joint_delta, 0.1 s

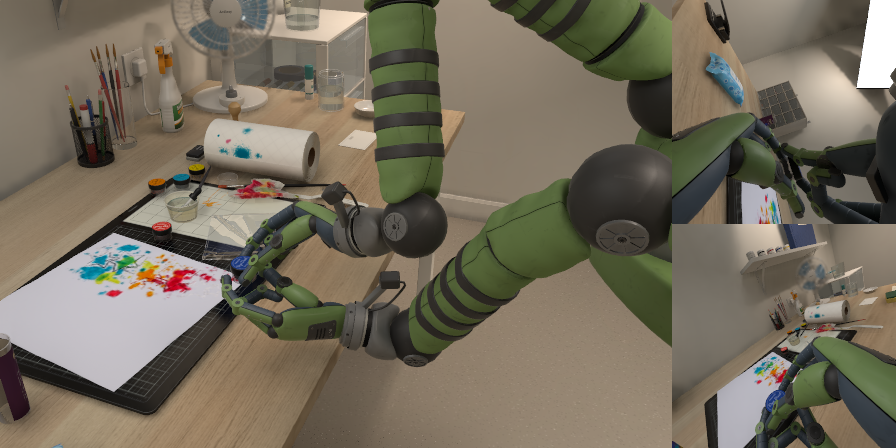R joints 19 44 13 130 54 -87 43, 600 -409 145, 78 -27 -57, -28 -96 7, 22, tips 16 13 147, 15 63 144, 6 36 69. L joints -43 100 4 67 14 -79 77, 602 -418 126, 41 -88 25, -91 -41 5, 33, tips 15 -5 146, 15 -72 144, 6 -34 80. Torso joints 473. Camera 821 330 646, -37 -78 -50, -90 43 1

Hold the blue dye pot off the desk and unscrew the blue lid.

R500500500500500500500485t499506501i501494498m500499500 L501499500502500500500498t499498500i500499500m500501501
